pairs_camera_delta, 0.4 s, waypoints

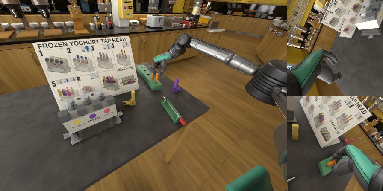R 81 -124 641, -6 74 67, -89 -34 31, 7, tips 15 34 124, 24 57 126, 6 56 125, -10 42 56, -22 42 51. L -472 82 183, -32 71 63, 5 68 -73, 38, tips 15 -20 124, 24 -73 125, 6 -73 126, -10 -40 66, -21 -39 59. Base. Head -22 33. Camera 426, 6 -75 -66

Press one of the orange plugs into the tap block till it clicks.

R: position x=-45 y=-18 z=-65 rotation rx=-0.2 ry=+3.2 rz=+2.9 grip=-7 thumb thumb_x=+1 thumb_y=+12 thumb_z=-4 index index_x=-2 index_y=-8 index_z=-3 middle middle_x=+0 middle_y=-5 middle_z=-2 ring ring_x=+0 ring_y=+1 ring_z=+0 little little_x=+0 little_y=+0 little_z=+0 | L: position x=+0 y=+0 z=+0 thumb thumb_x=+0 thumb_y=+1 thumb_z=+0 index index_x=+0 index_y=+0 index_z=+0 middle middle_x=+0 middle_y=+0 middle_z=+0 ring ring_x=+0 ring_y=+0 ring_z=+0 little little_x=+0 little_y=+0 little_z=-1 | base forward=+0 left=+0 turn_left=+0.0
